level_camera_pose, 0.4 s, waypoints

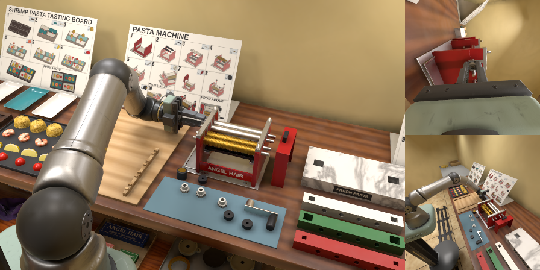R 8 673 1005, 94 0 -35, 0 -100 1, 16. Base. Camera 777, 1 59 81, 100 -2 0
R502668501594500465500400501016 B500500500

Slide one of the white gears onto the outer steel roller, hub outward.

R504668500594500465500400501000
